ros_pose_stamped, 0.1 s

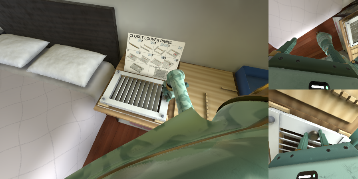R 323 -403 855, -1 -1 -100, -98 19 1, 35. L 392 413 1369, 0 0 -100, 0 -100 0, 110. Base. Head -28 56. Camera 89 -33 1516, 49 -26 -83, -47 -88 0
right_pose: {position: {x: 0.3230, y: -0.4031, z: 0.8551}, orientation: {x: 0.636, y: -0.772, z: -0.001, w: 0.006}}
right_gripper: {position: 0.0352}
left_pose: {position: {x: 0.3921, y: 0.4133, z: 1.3686}, orientation: {x: -1.000, y: 0.000, z: 0.001, w: 0.001}}
left_gripper: {position: 0.1100}
base: {forward: 0.0000, left: 0.0000, turn_left: 0.000}
head: {pan: -0.488, tilt: 0.978}

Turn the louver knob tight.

right_pose: {position: {x: 0.3221, y: -0.4035, z: 0.8547}, orientation: {x: 0.442, y: -0.897, z: 0.002, w: 0.004}}
right_gripper: {position: 0.0289}
left_pose: {position: {x: 0.3914, y: 0.4132, z: 1.3688}, orientation: {x: -1.000, y: 0.000, z: 0.001, w: 0.001}}
